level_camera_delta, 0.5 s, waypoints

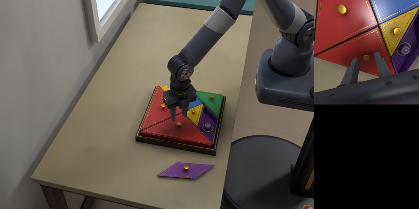R 63 975 978, 0 100 1, 92 0 39, 36. Base. Camera 1075, -1 68 73, 100 2 0

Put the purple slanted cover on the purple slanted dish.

R516515336499502500500 B500500500
